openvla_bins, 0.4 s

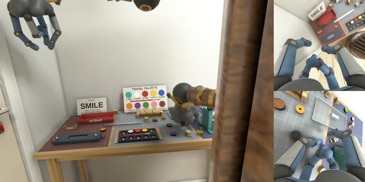R 257 170 800, 27 57 78, 94 4 -35, 12, tips 0 -11 177, 50 0 179, 0 21 177, 26 0 113. L -361 -176 570, -5 80 60, 96 -12 24, 30, tips 0 22 179, 50 0 179, 0 -27 179, 26 0 114. Camera 402, -6 -97 -25

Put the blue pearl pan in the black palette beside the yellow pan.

127 122 126 128 126 127 0 128 128 128 128 128 128 128 128 128 128 128 128 128 128 128 128 128 128 38 128 128 128 128 128 128 128 128 128 128 128 128
